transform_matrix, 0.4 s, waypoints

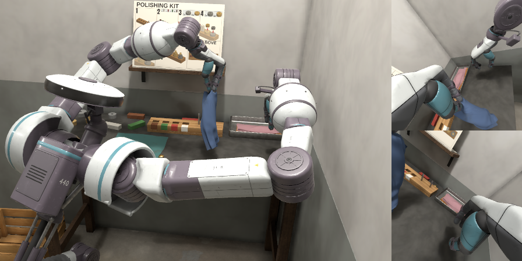R 757 -425 982, 5 -1 -100, 87 49 4, 40, tips 22 28 153, 30 88 154, 6 88 154. L 662 -200 1115, 0 0 -100, -93 37 0, 0, tips 21 -44 152, 30 -60 154, 5 -57 153. Base. Camera -586 -866 1582, 78 46 -43, 52 -85 3
right matrix: -0.488 0.872 0.049 0.757 0.872 0.489 -0.009 -0.425 -0.032 0.038 -0.999 0.982; gripper: 0.040; thumb: 0.022 0.028 0.153; index: 0.030 0.088 0.154; middle: 0.006 0.088 0.154
left matrix: -0.366 -0.931 0.001 0.662 -0.931 0.366 0.005 -0.200 -0.005 0.001 -1.000 1.115; gripper: 0.000; thumb: 0.021 -0.044 0.152; index: 0.030 -0.060 0.154; middle: 0.005 -0.057 0.153
base: 0.000 0.000 0.000

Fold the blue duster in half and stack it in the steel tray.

right matrix: -0.530 0.848 0.018 0.759 0.848 0.528 0.048 -0.418 0.031 0.041 -0.999 0.983; gripper: 0.041; thumb: 0.022 0.027 0.153; index: 0.030 0.089 0.154
left matrix: -0.548 -0.837 -0.002 0.660 -0.837 0.548 -0.002 -0.198 0.002 0.001 -1.000 1.120; thumb: 0.024 -0.061 0.146; index: 0.029 -0.047 0.148; middle: 0.006 -0.054 0.151
